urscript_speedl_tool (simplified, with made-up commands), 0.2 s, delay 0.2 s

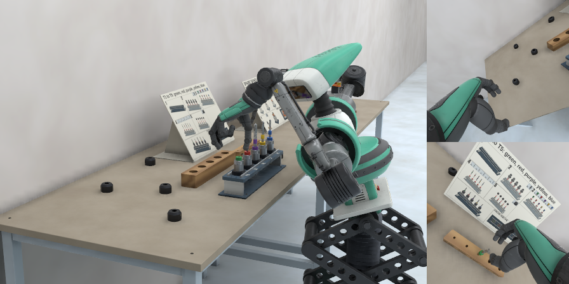R 140 537 2545, 0 100 0, -93 0 38, 28, tips 14 25 124, 24 68 125, 7 68 125, -10 40 66, -21 39 60. L 52 415 1635, 0 100 1, 96 0 -29, 60, tips 15 -9 124, 24 -84 125, 7 -84 125, -10 -41 66, -22 -39 60. Base. Camera 1473, 0 24 97, 100 0 0

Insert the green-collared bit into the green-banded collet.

right: speedl(in_tool([0.000, 0.001, 0.058, 0.00, 0.00, 0.00]), a=5)
right: rq_move(178)
right: set_thumb([0.000, 0.000, 0.000])
right: set_index([0.000, 0.000, 0.000])
right: set_middle([0.000, 0.000, 0.000])
right: set_ring([0.000, 0.000, 0.000])
right: set_little([0.000, 0.000, 0.000])
left: speedl(in_tool([0.000, 0.000, 0.000, 0.00, 0.00, 0.00]), a=5)
left: rq_move(96)
left: set_thumb([0.000, 0.000, 0.000])
left: set_index([0.000, 0.000, 0.000])
left: set_middle([0.000, 0.000, 0.000])
left: set_ring([0.000, 0.000, 0.000])
left: set_little([0.000, 0.000, 0.000])
set_base([0.000, 0.000, 0.00])
